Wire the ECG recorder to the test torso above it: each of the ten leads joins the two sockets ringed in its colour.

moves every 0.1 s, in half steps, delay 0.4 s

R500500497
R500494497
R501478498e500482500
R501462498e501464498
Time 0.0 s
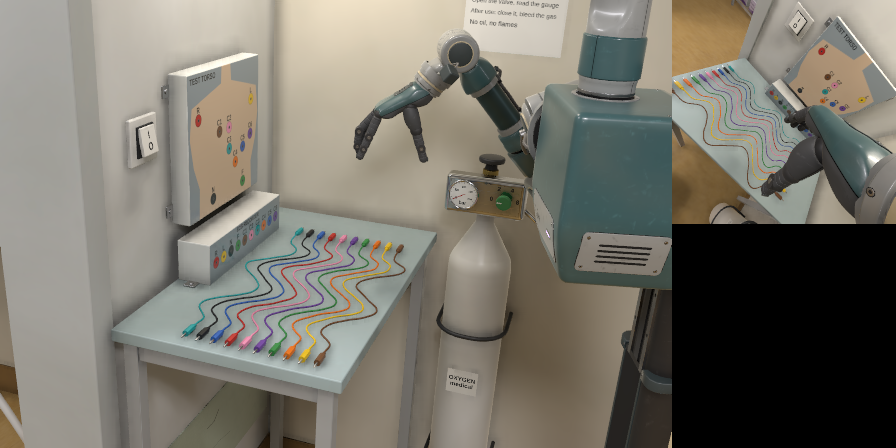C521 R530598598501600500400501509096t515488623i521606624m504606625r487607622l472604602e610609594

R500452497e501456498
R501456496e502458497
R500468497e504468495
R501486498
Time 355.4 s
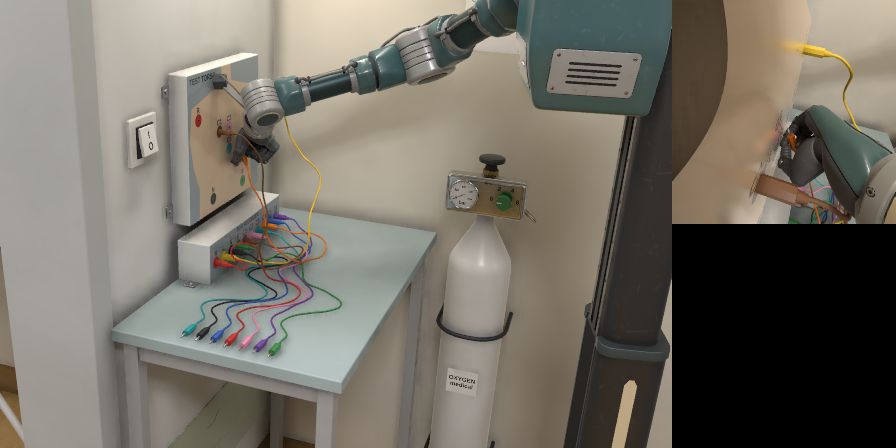C521 R455619644455587521539499592000t515541605i520549607m507545562r490543556l478542551e545554617

hold
Rl500501499
hold
R494502506t506520487i504481485
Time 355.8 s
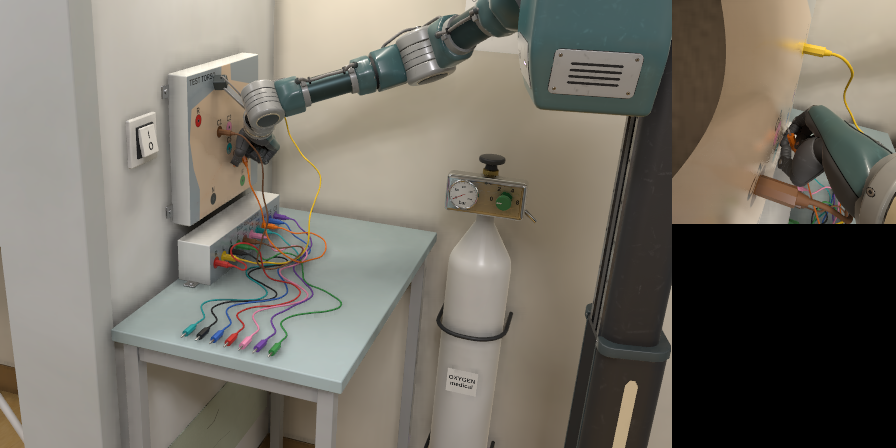C521 R455619645455587521539499592000t515541605i520549607m507545564r490542557l478541552e545555617

R501502501
R513504496i504483486e510494510
R533506485500500500500t505516490i503487489
R557506472501496499500t504512493i502490492m500500501r500499501l500499501
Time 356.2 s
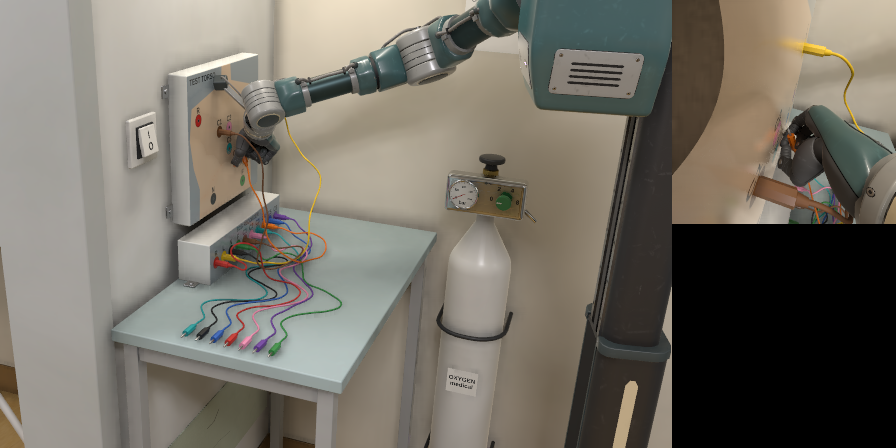C521 R455619645455587521539499592000t515541605i520549607m507545563r490543556l478542551e545555617

R577508461503492500500t504510495i502492494
R587514454501488499500t504507496i501494495
R587522449501484499500t504509495i502493494e559486526
R581526446500480497500t505514492i503486490
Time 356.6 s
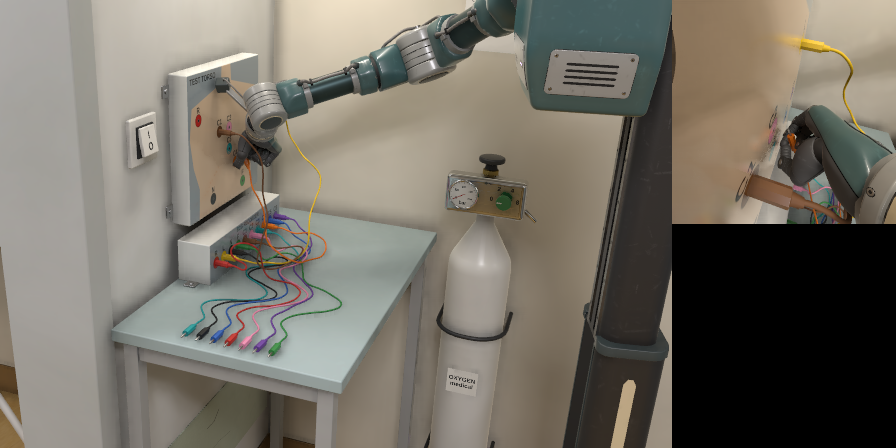C521 R457621644454587521539499592000t515541606i520549608m507545563r490543556l478542551e547554619

R577530441500476497500t504515490i502485488r500501499
R573532437500474497500t505515491i504485489m500500499l501501499
R569534433501470496500t504508496i502493495
R563534430501466496500t503507496i501494495l501500500
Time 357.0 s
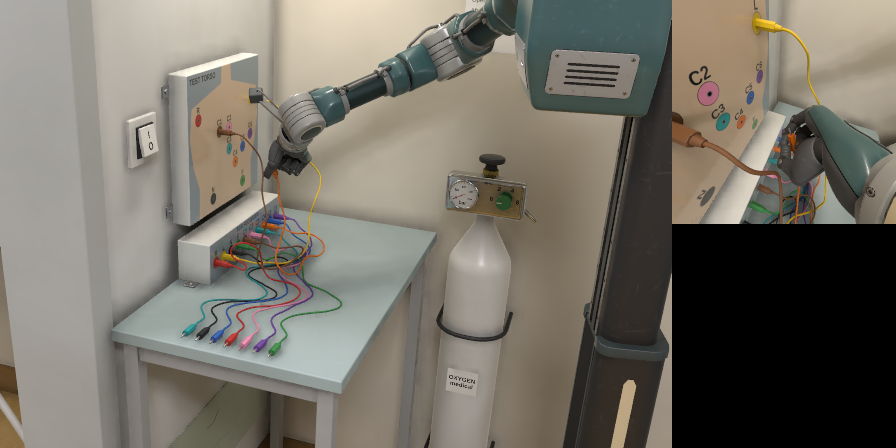C521 R474623636453587518532497595000t515541605i520550607m507545564r490542557l478541552e560552624

R553534428501462496500m500500501r499500501
R545532428501462496500t504509496i502493495e517498503
R538530427501462496500t503510494i499491494r499500500
R529528427501462496500t504512493i501489492m500500499r500500499
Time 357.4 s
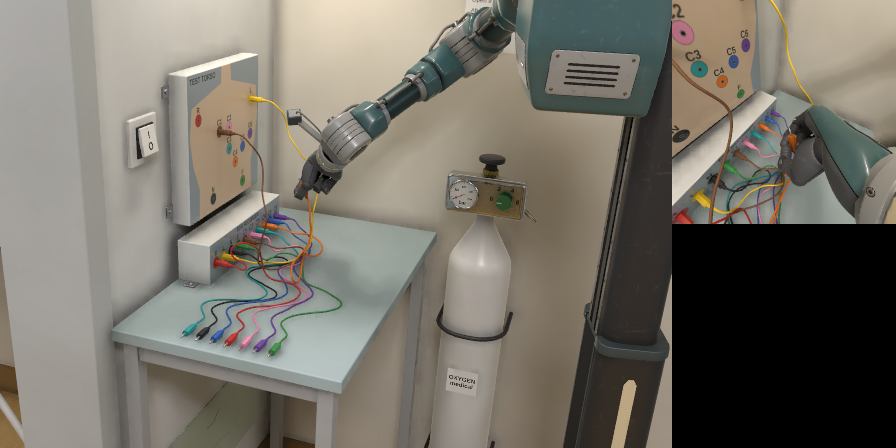C521 R488630623453588510513495599000t515541606i519550608m507545563r490543556l478542551e569550627

R520522441501468496500t505515491i503487490
R510510468501482499500t505516490i503485489
Rt505518488i503484487
Ri504484487
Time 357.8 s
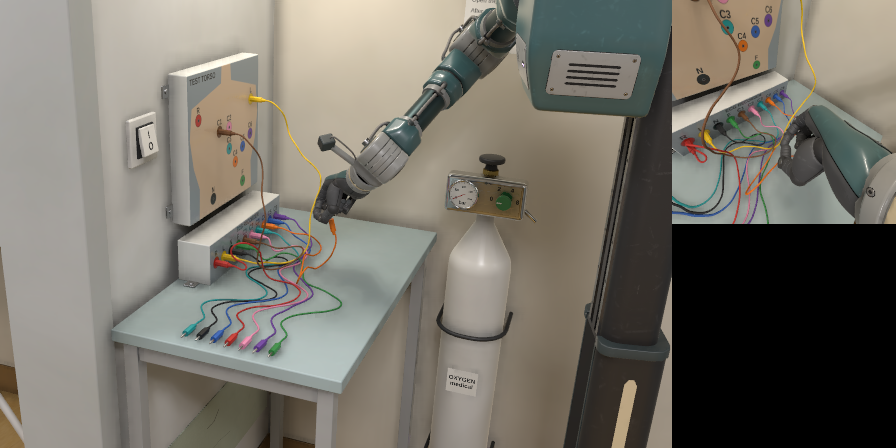C521 R498637609455589499486494599000t515541605i519550608m507545564r489543557l479541551e573551628

R501498499t505515491i503486490m500501499r500501498l500501499
Rt504510494i502490493m500501497l500501498
Rt503506496i501495496r500501498
Rt503501498i501499498m500501498r500501498l500501498
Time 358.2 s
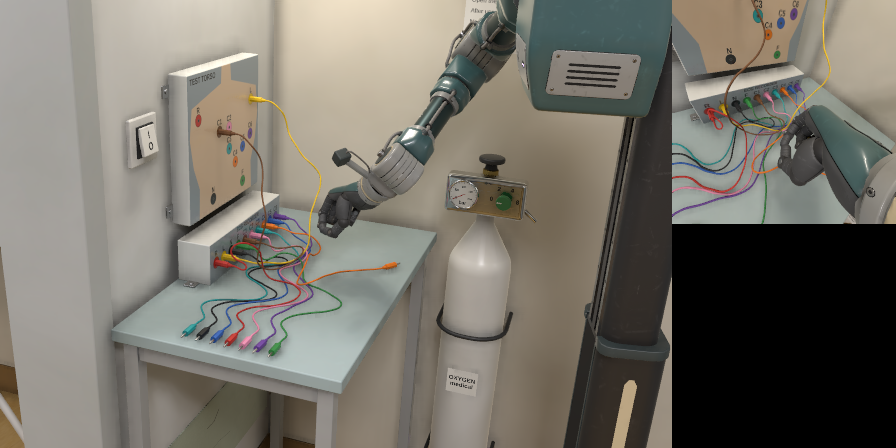C521 R500640601457590493471494596000t515542606i520550608m507545563r490543556l479541551e574552627

Rt503499499i501501499m500500501r499500500l500500501
Rt502499500m500499504r500499503l501499503
R511500500500502500500t501498500i500502500m500498505r500499501
R531502506500504497500t500489502i498511502m500498507r500498505l501499503
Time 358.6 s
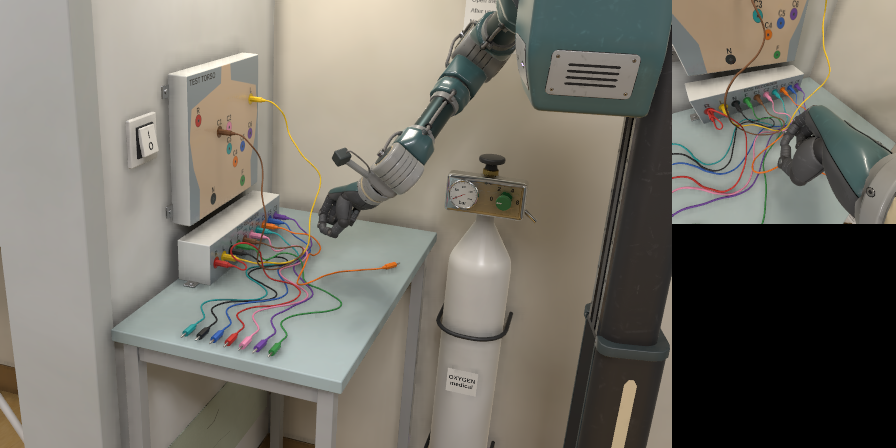C521 R500640601457590493471494596000t515542606i519550608m507546560r490544555l478542550e574552627

R554506515500508494500t499482502i497521501m500498508r500496505l500499504
R575510522499512493500t499480501i497522500m500499508r500499505l501498506
R592514528499516493500i498514499m499500506r500500503l501498505
R603518531500516492500t500494499i499505499r500500502
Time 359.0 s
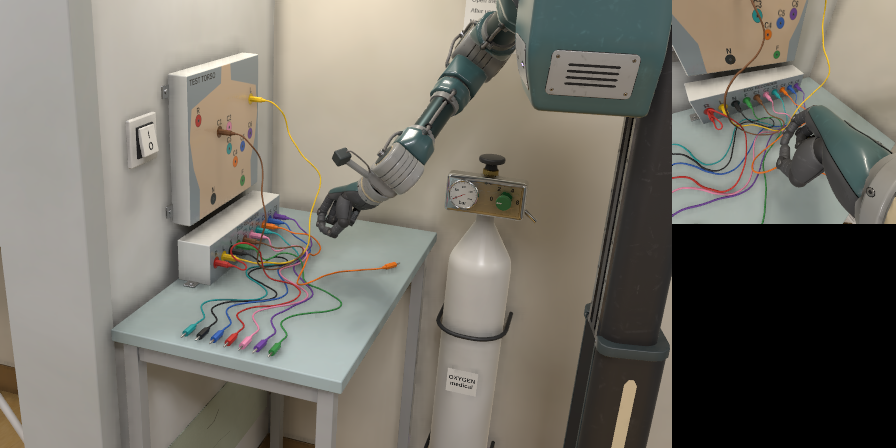C521 R501640601457590493472494596000t517540605i520552607m507545563r490543556l478542551e575552627

R600522531499516490500t500499500r500500502l500500502
R590522526499514493500r500500502
R572520522499512496500r500500502l500500501
R556518515499508496500t501501500i500499500r500500502
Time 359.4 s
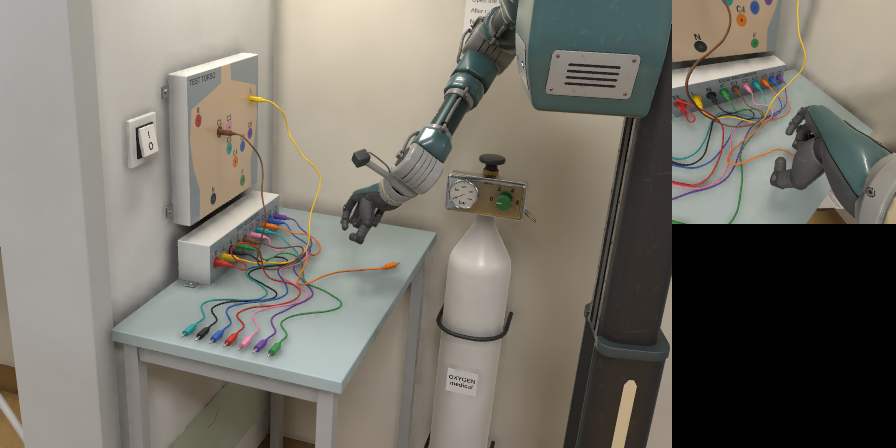C521 R513642605460592495478496597023t516521607i517574608m507543572r490540562l479540557e580548629

R539514512499506496500
R528510509t500501500e518498499
R516504504501502499500e517502497
R508502500e511502497
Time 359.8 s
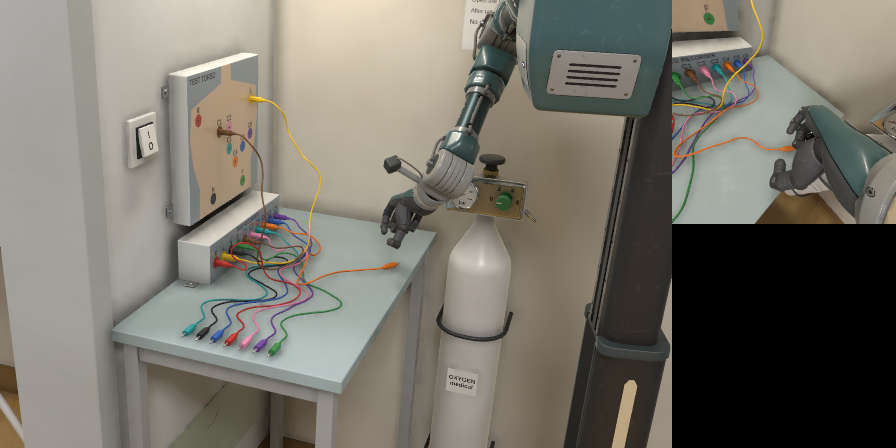C521 R534647612465594499489497599027t516518607i517576607m506543574r490540565l478539559e586544631

hold
hold
hold
hold
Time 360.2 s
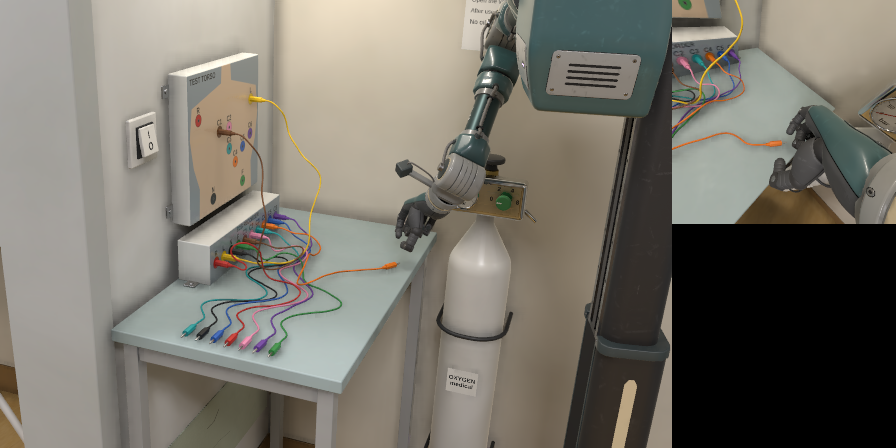C521 R540649614466594499491498600025t516519607i517575607m506543574r490540566l478539559e589544630

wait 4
R500508500500506497500t501505500i501495500
R500516500500514494500t501511500i501489500
R499530501499520490500i501488501
R500542503500522489500t501507499i501493500
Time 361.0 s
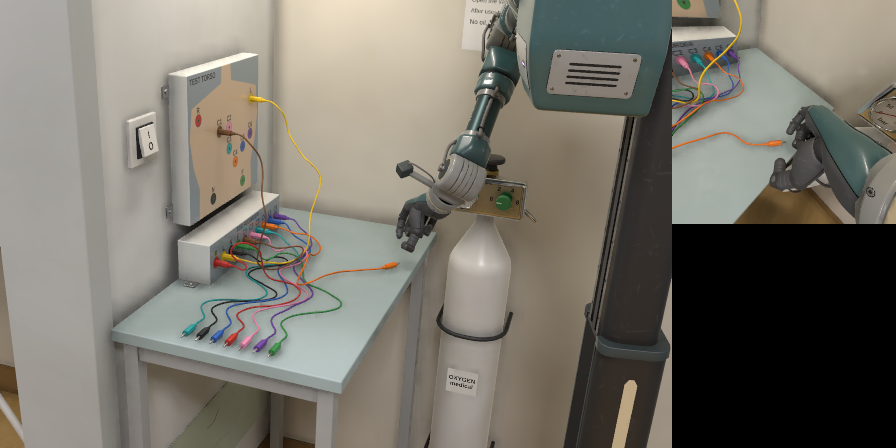C521 R540649614467594500492497600025t516519607i517575607m506543574r490540566l478539559e590544630

R501550501500518492500t501505500i501495500
R501550499500512494500t500504500
R500540500t500500498i501492497m500500499r500500499l500500499e503534483
R500530500t500497500i500499500m500501500r500500501l501500500e509526486
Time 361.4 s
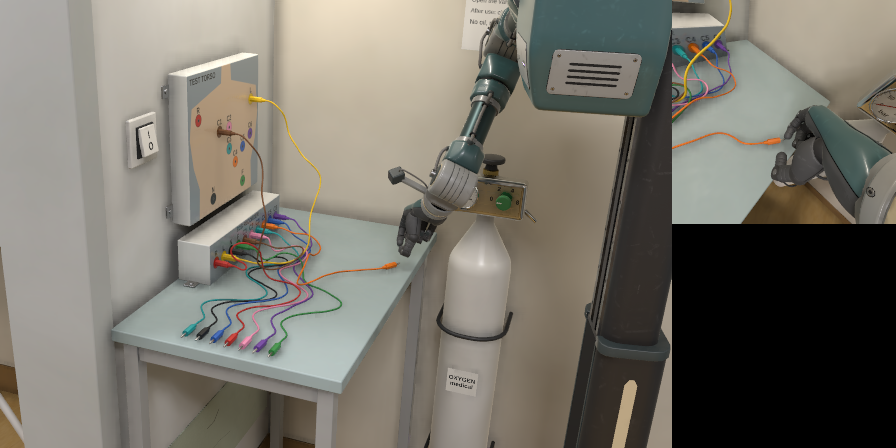C521 R540654615471596502502498600010t517528607i518564608m506543574r490540566l478539559e589548629

R504520499t500501500i499500500e511516489
R501512499t501509497i501493497m500500499r500500499l500500499e509510492
R499504504500496500500t500501500i500501500m500500501r500500499l500500501e509502497
R497502508500490500500t500499501m500500501r500500501e510496502
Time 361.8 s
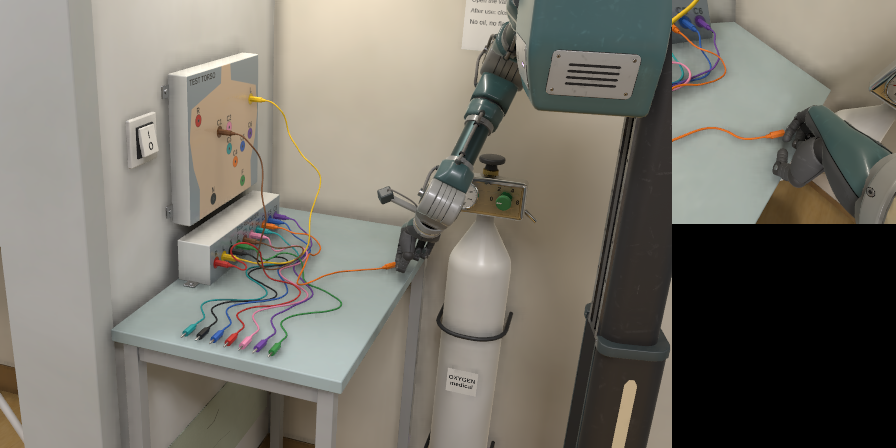C521 R541663616475597504509498600003t518532605i519558607m506543574r490540565l478539559e588556625

R493498515500482500500i499505502r500500501l500500501
R490498518500476500500
R487498518500472500500
R486500514500470500500
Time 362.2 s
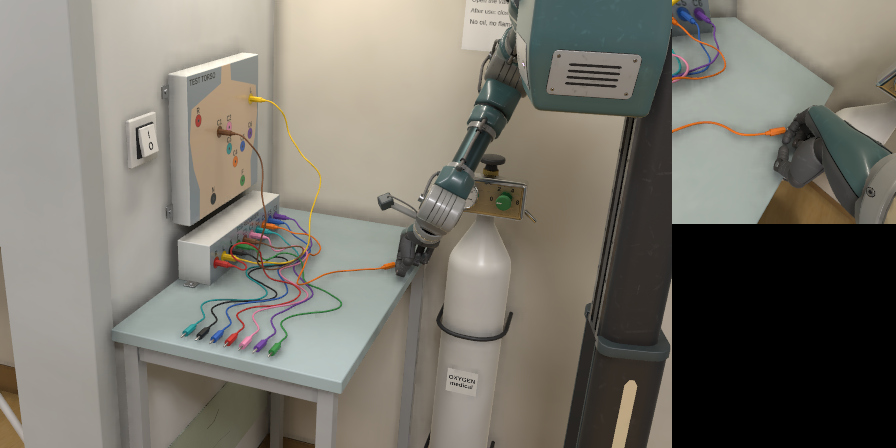C521 R541666616475597504507498600000t518535605i519557606m506543574r490540565l479539559e590559623

R482500510500470500500
R480498505500472500500
R480498503501478501500
R484496498501486501500
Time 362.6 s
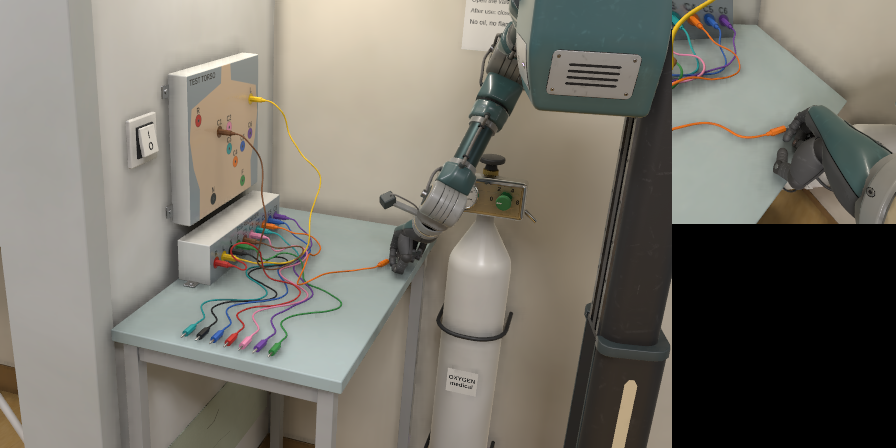C521 R538666620475597499490498599003t518533606i518560608m506544575r490540566l478539560e591556625

R493488496500498500500
R501476496500510500500
R504472496501522501500
R504476496501530501500
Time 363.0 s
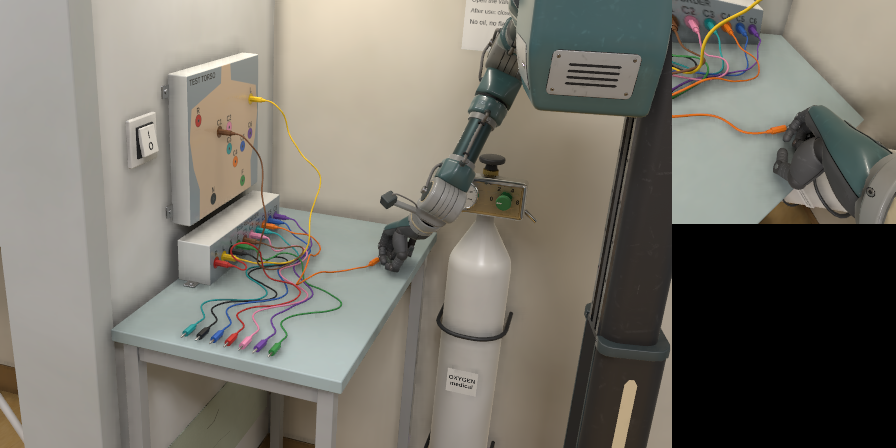C521 R534666621476597495472498596003t518533606i518560608m506544575r490540566l478539560e590553626

R501478496500536503500
R500480494500538503500t500497500i500503500
R500482494501540501500t499492500i499508500
R497484494501540501500t499488500i498512500e489516494
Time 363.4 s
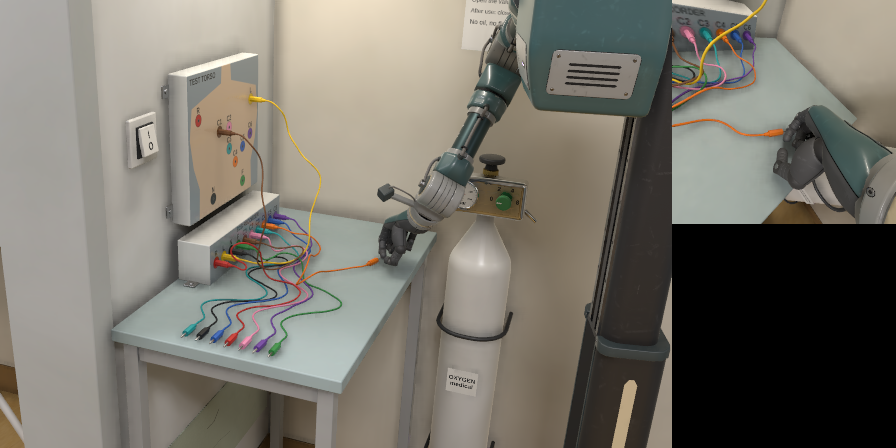C521 R534661621475597498481498598003t518533606i518560608m506544575r490540566l478539560e590552627

R497486494501540501500e487516493
R496486496501538504500e499522487
R499488496501538504500e512530480
R500490497503540503500e517538475
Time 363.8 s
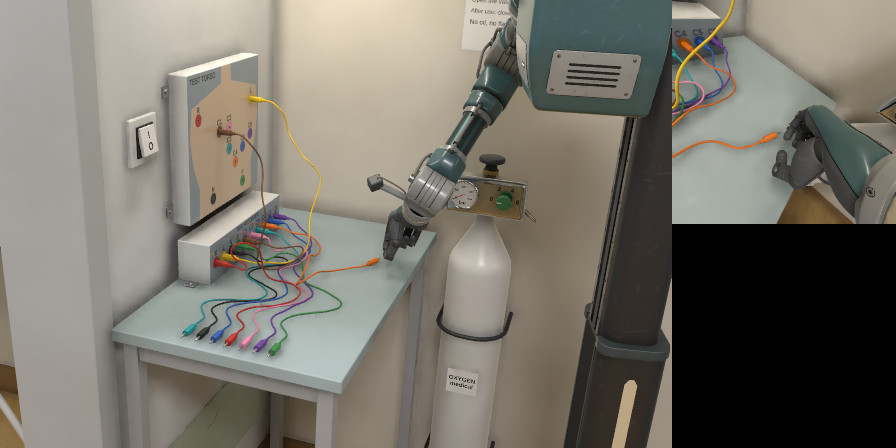C521 R534658620473596505509497600012t517528606i518566608m506544575r490540566l478539560e590554626

R499492496501540501500e519544468
R497492497501540501500e520546463
R497492497503540503500e519548459
R499494499503538503500e517550455
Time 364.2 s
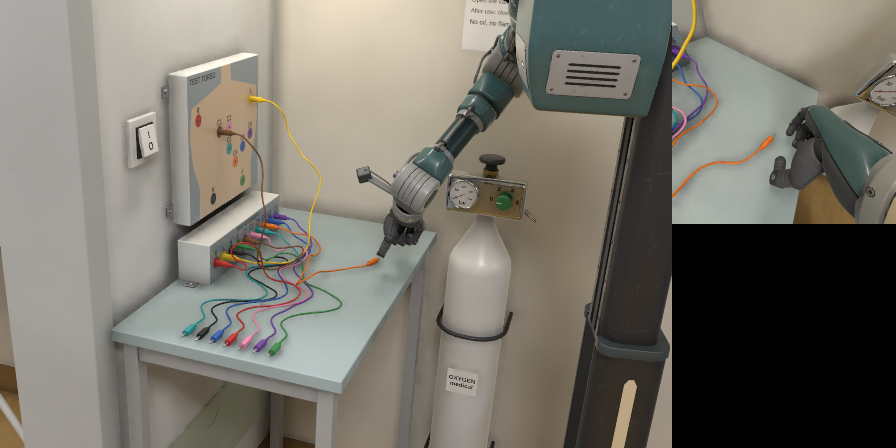C521 R533655620473595513536497593022t517521606i516573608m506544575r490540566l478539560e589558623

R499496499501534504500e515548455
R499498499501530504500e510540459
R499498499503526503500e503532466
R499498499501520501500
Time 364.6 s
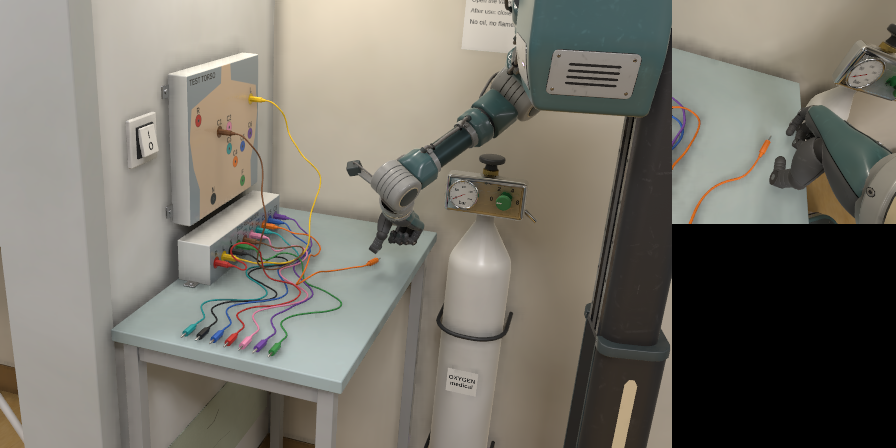C521 R533654620476595522561497579022t517521606i516573608m506544575r490540566l478539560e593568616

R499500499501512501500e502518479
R501500499501508501500
R503500497e507512482
Re506510486
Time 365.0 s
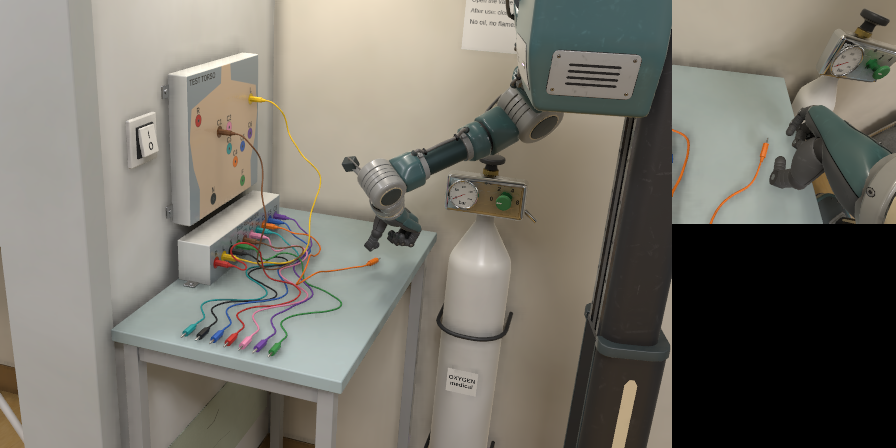C521 R533653620479594527576498565022t517521606i516573608m506544575r490540566l478539560e595577607

hold
hold
R499498499500500500500
hold
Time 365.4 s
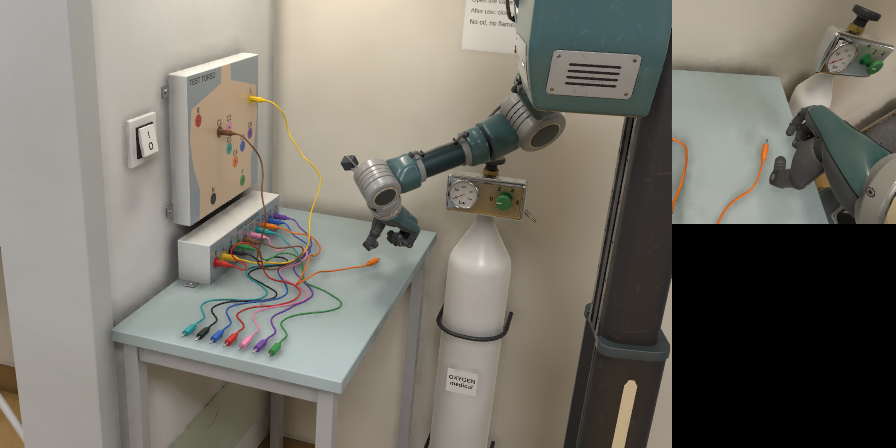C521 R533653620480594529579498561022t517521606i516573608m506544575r490540566l478539560e596580604

Rt500503500i500497500
R500500500500506500500i501497499e499508490
R497500500500512500500t501511497i502489496m500500497r500500498l501500498e496518479
R496502501500520500500t500502500i500499500m501500500r500500499l501500500e489526466
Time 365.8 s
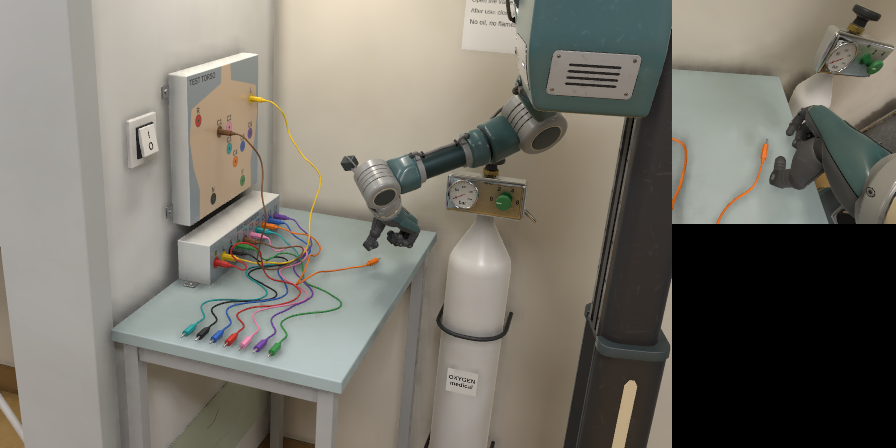C521 R533653620480594528579498561022t517521606i516573608m506544575r490540566l478539560e596581602

R493502501500526500500t500506498i501493498m500500499r500500499l500500499e483532457
R493504501500530500500t499496501i499503502m500500501r500500501l500500501e476534450
R491504503501532499500t500497501e471534450
R493504504501534499500m500500501e465530453
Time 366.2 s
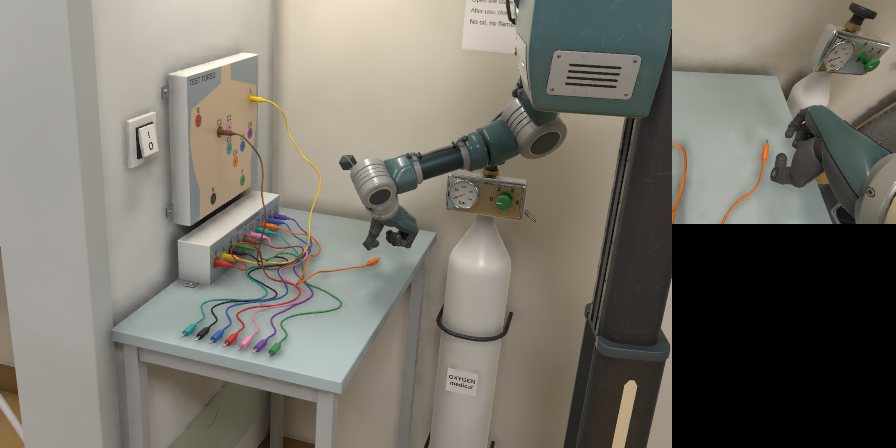C521 R532654620482594529583498556012t517528605i518566606m506544573r490540565l479539559e596582600

R493506504500534500500e462528453
R493506504501534501500e458524454
R493506504503534500500e455520457
R493508504501534499500e450516460
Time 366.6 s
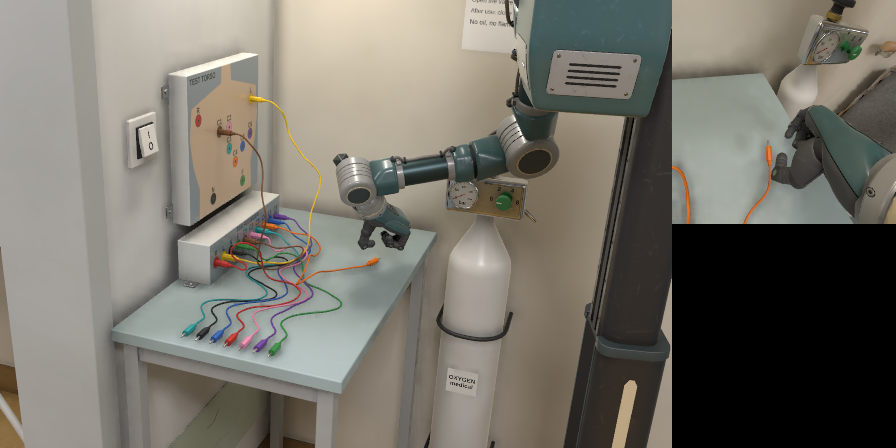C521 R531655621489594533593498537015t517526606i517568607m506544574r490540566l479539560e592589591

R493512504500534500500e447512463
R493516504500534500500e445508467
R493522504501532501500e444504471
R496526504500522500500e454502478
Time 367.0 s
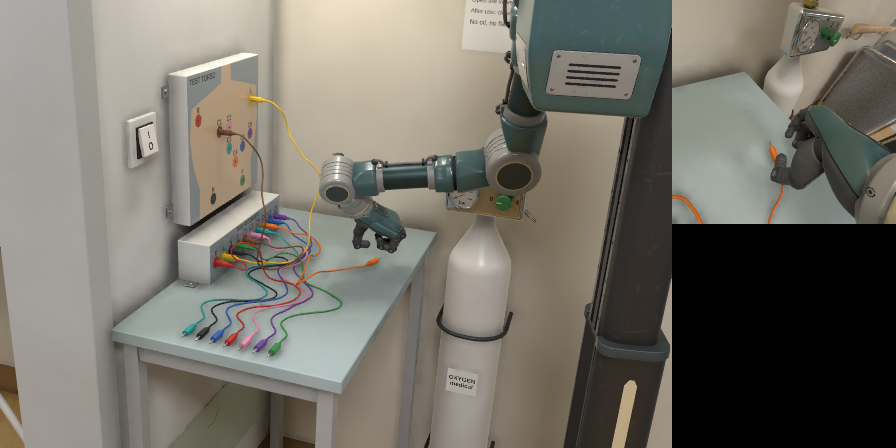C521 R530656622497594535599498513016t517525606i517569608m506544574r490540566l479539560e583594581

R499526501500514500500e466500485
R501520499
R500514497
R503508497
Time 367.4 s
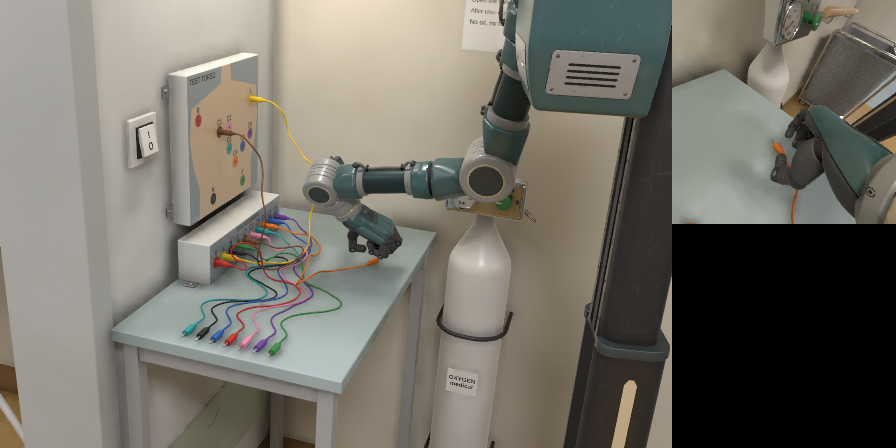C521 R528660623505594534599498490016t517525606i517569608m506544574r490540566l479539560e572596574

hold
R501500499
hold
hold
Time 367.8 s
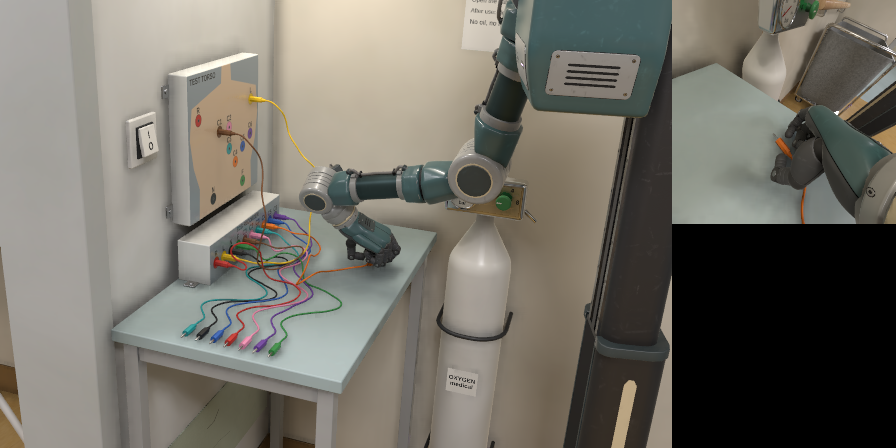C521 R528664623507594534599498486016t517525606i517569608m506544574r490540566l479539560e567596572

hold
R503500497
R501506496
R501508496
R500506497
R500504497501500501500
R501506499
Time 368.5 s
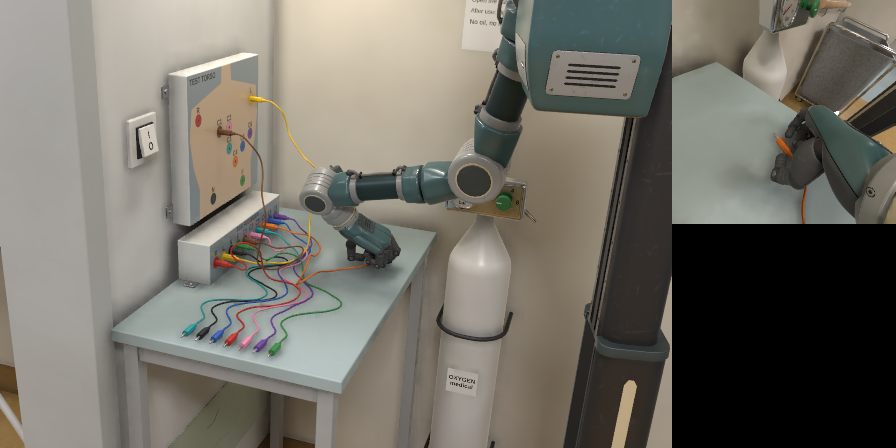C521 R528665623507594534599498486016t517525606i517569608m506544574r490540566l479539560e567596572

R501506499
R501498499
hold
hold
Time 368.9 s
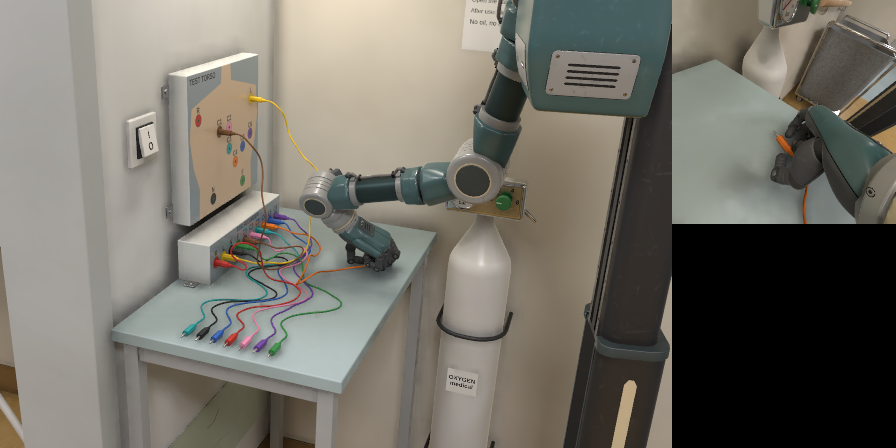C521 R528667623506594534599498486016t517525606i517568608m506544574r490540566l479539560e567596571

hold
hold
hold
Rt500504500i500496500
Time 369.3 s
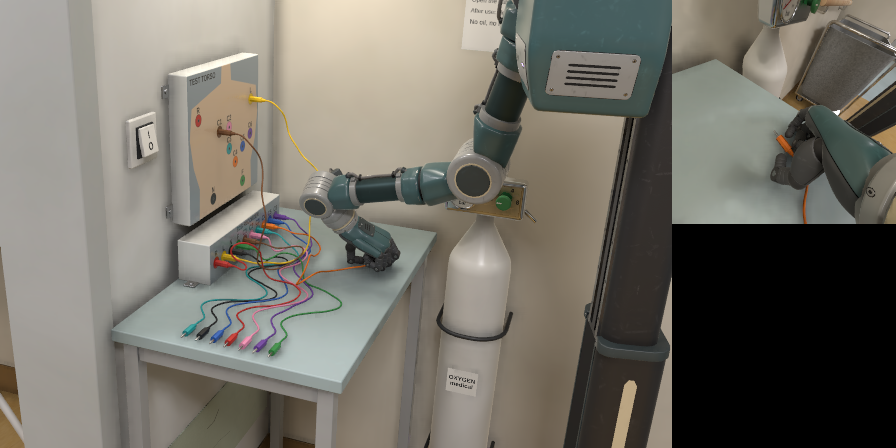C521 R528666623506594534599499486016t517525606i517569608m506544574r490540566l479539560e567596571

Rt500505500i500495500
hold
Ri500495500
Rt500502500i500495500
Rt500502500i500495500
Rt500503500i501495500
Rt500503500i501495500
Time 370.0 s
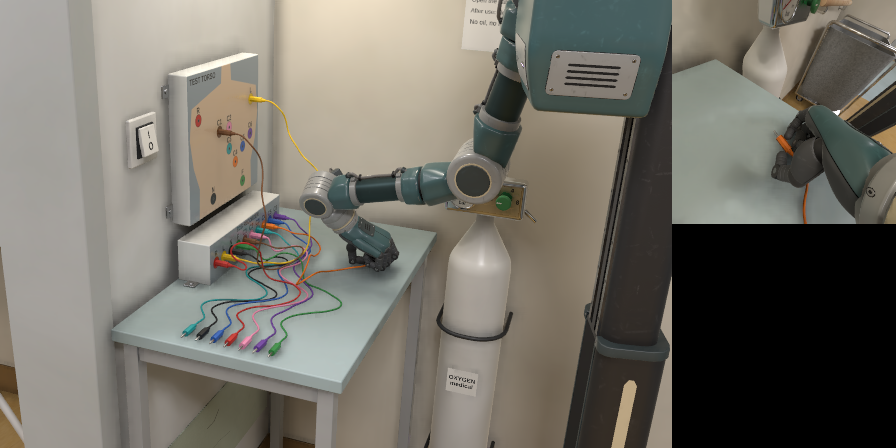C521 R528666623506594534599499486010t517529606i518565608m506544574r490540566l479539560e567596571

Rt500501500i500499500
Rt501505497i501495496m500500499r500500499l500500498
Rt502511494i502490493m500500497r500500497
Rt502514493i503487492l501500497
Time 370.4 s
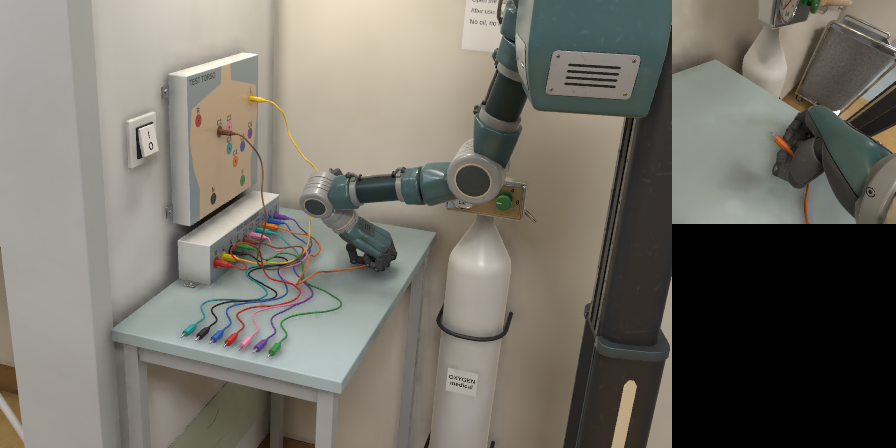C521 R528666623506594534599498486004t517532606i518559608m506544574r490540566l479539560e567596571

Rt501509496i501491495m500500497r500500497
Rt501505499i501493498m500500497r500500497l501501497
Rt501504499i501494498m500500497r500500497
Rm500500497r500500497l500500498
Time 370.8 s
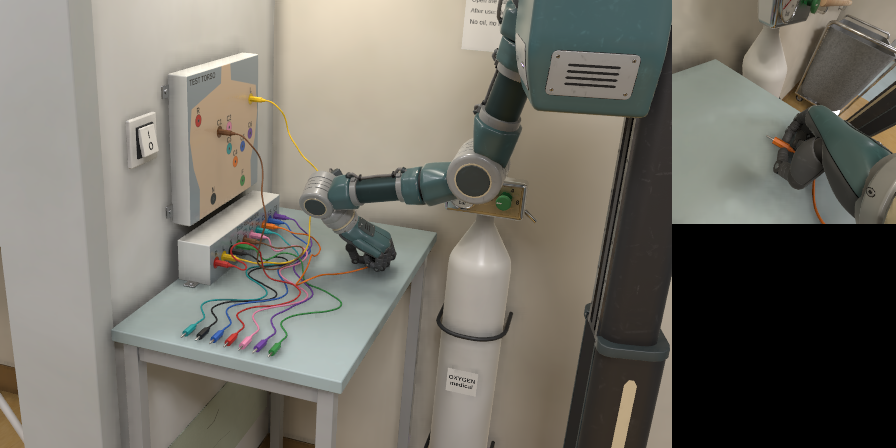C521 R528667623506594534599498486000t518535605i519556607m506544573r490540565l479539558e567596571

Rm500500497r500500497l500500498
Rm500500497l500500498
hold
R503498497m500500497r500501498l500501498
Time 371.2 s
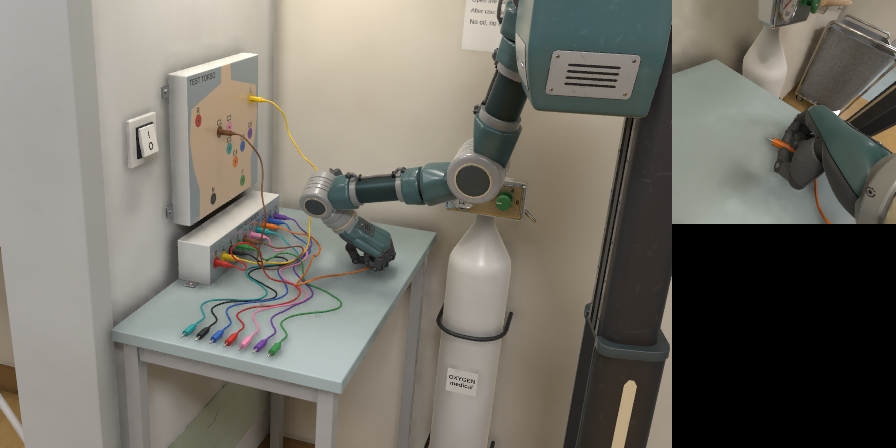C521 R528666623506594534599498486000t517535606i519556608m506544569r490540561l479540555e567596571

R503494497
R501484499500498500500
R499470499501492501500m500501499r499501499l500501499
R499458499503484500500
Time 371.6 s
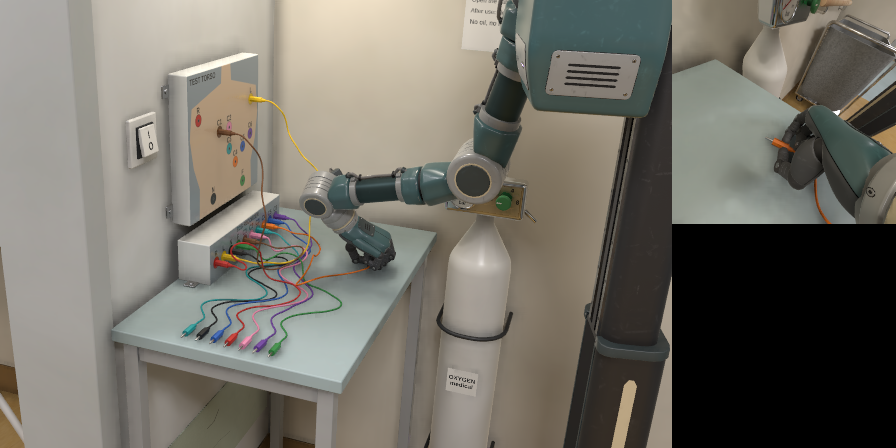C521 R528666623506594534599498486000t517535606i519556608m506544565r490540558l479540553e567596571

R496450499503476500500
R492446500504470501500r500502500e533504499
R487448501503466503500e533504493
R483452500503462503500t501506497e531502495
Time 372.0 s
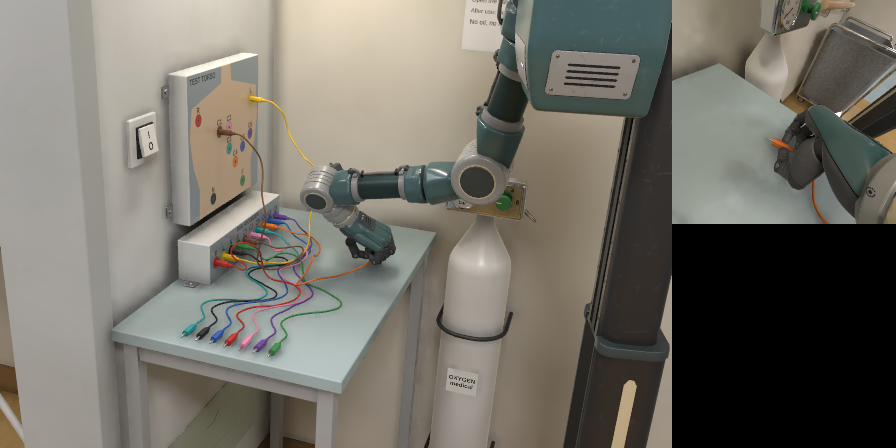C521 R528662623504594535599499490001t517535606i519556608m506544563r490541556l478541551e568597571

R482456501506462503500i501493496e528502495
R480460503506462503500t501508497i501492496e527502496
R479466501504462501500e525500500
R476466501504462501500e523500500
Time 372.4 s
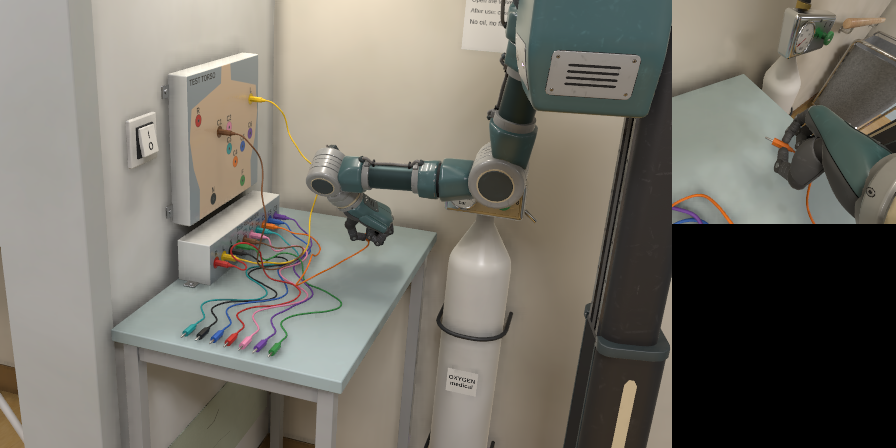C521 R525652623495593536599500512001t517535606i519556608m506545562r490543556l478542551e575598570

R476468501506462503500e523500497
R473470501506462503500
R473470504504462501500
R469468505503462503500
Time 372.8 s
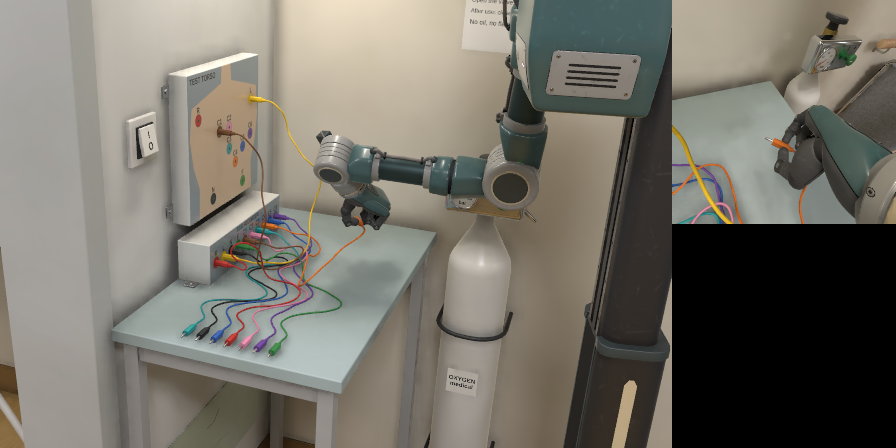C521 R520644624484592536592501539000t517535606i519556608m506545562r490543556l478542551e581598570

R466468508504462504500
R460466508506460503500
R455464511504460501500
R445460515503462503500e497484548
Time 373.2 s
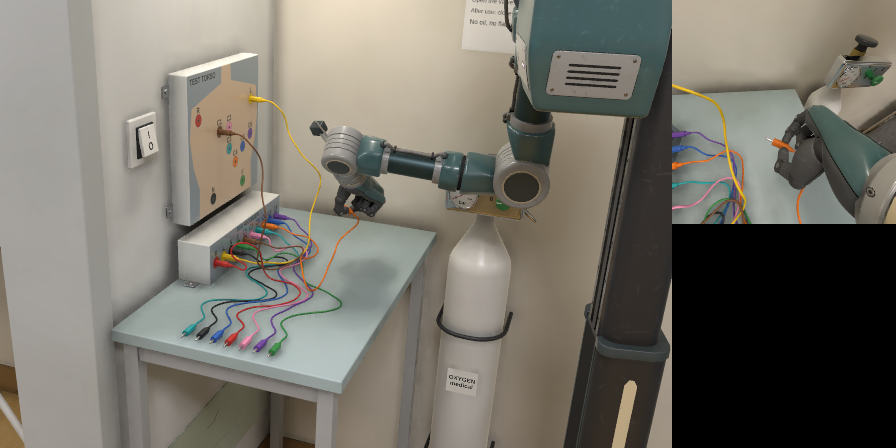C521 R513638625474591532578500562000t517535606i519556608m506545562r490543556l478542551e586597571

R432458519503464503500e480482551
R419458526504466504500e463482548
R408464532503474503500e440484539
R405474532501482501500t502508496i502491495e425484532
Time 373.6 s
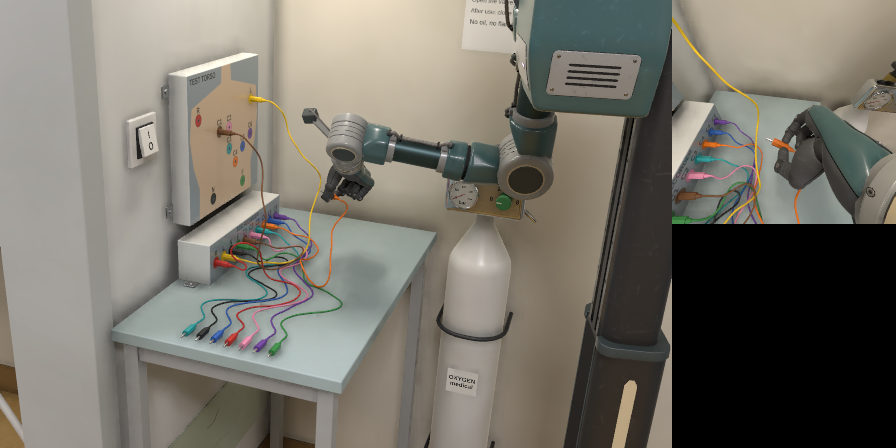C521 R504631627464590525558500582000t517535606i519556608m506545562r490543556l478542551e588595578

R409482530501490501500t502510495i502489494
R425490526t503512494i503488493
R442494521t503513493i503487492
R457496514t503515492i503486491
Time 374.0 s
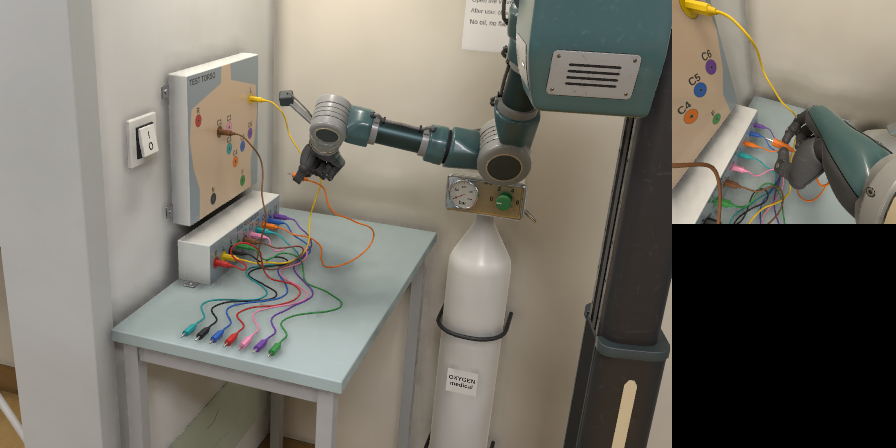C521 R486624633458589519539499592000t517535606i519556608m506545562r490543556l478542551e581592587

R472498508
R483498505t502512494i502488493r500500499
R491498503t502507497i502492496
R496498499i500493496
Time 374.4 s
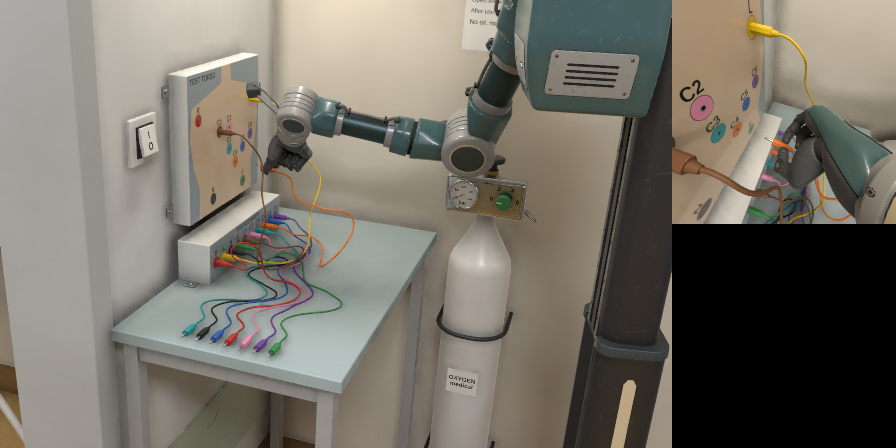C521 R471622639457589518537499593000t517535606i519555608m506545562r490543556l478542551e565589590

R499498499
Rt502507497
hold
hold
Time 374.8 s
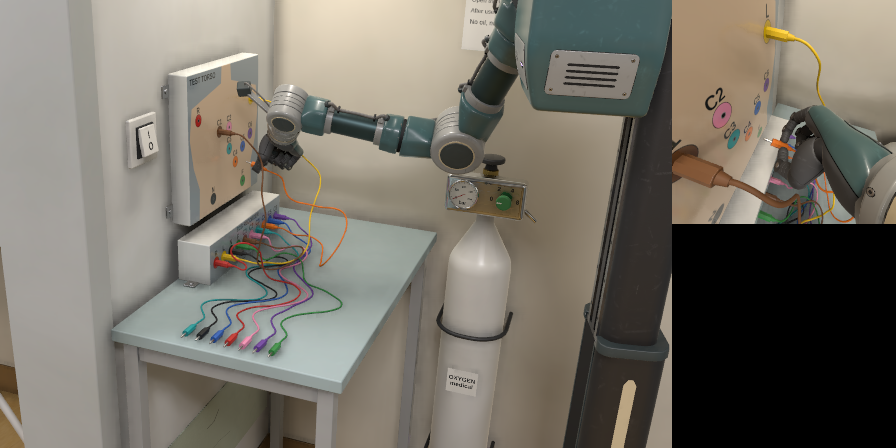C521 R467622640457589518537499593000t518535606i521555609m506545562r490543556l478542551e560588590

hold
hold
R503498497
hold
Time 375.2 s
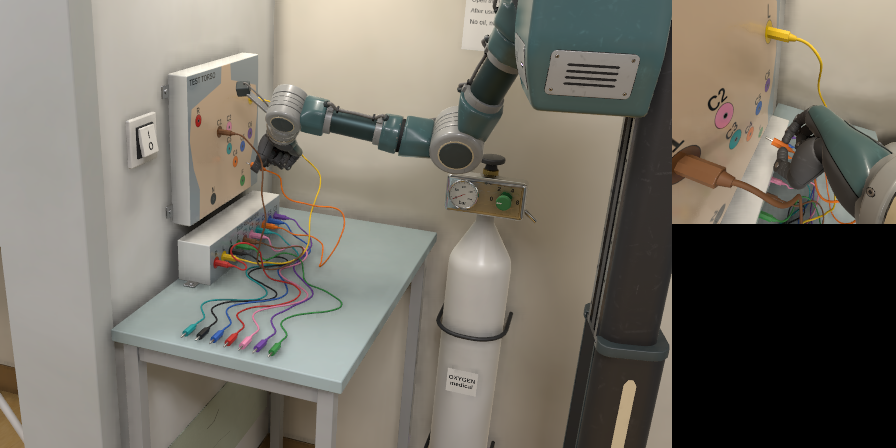C521 R467622640457589518537499593000t518535606i519556608m506545562r490543556l478542550e560588589

hold
R503496497
hold
R501498499501498499500
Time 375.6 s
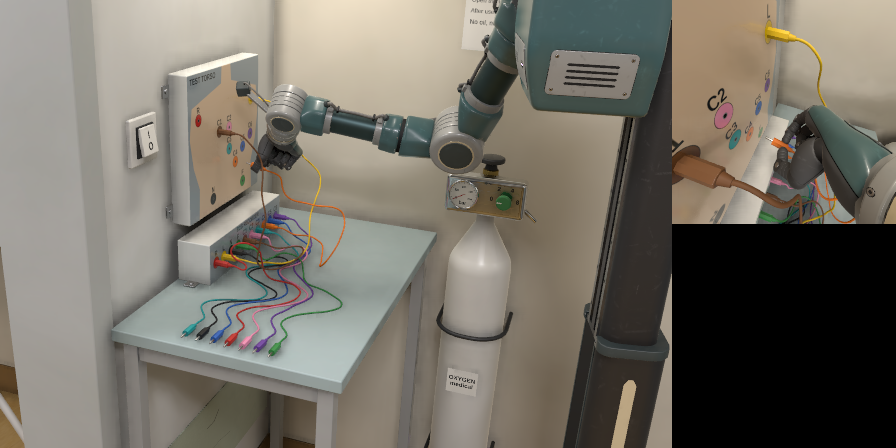C521 R467622640457589518537499593000t518535606i519556608m506545562r490543556l478542550e560588589

R494498500500494494500
R486496503499492493500
R482494504497492491500
R483494503497492491500
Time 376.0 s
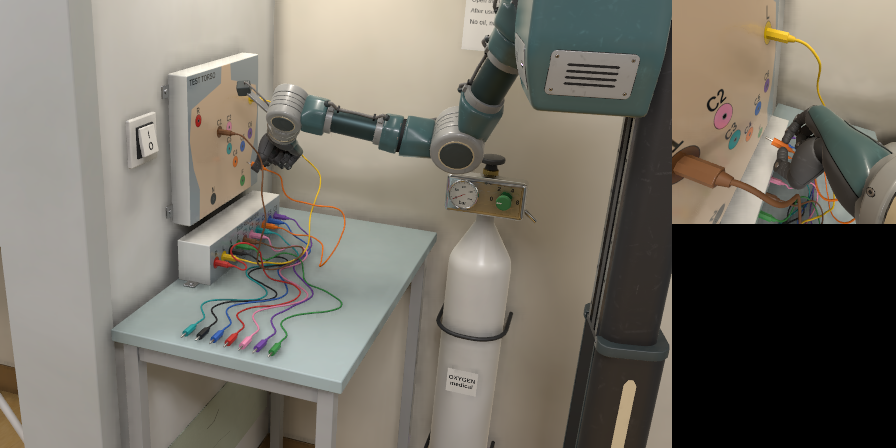C521 R467622640457589518537499593000t518535606i519556608m506545562r490543556l478542550e560588589

R486496503499494493500
R489500503
R493500501
R494500500
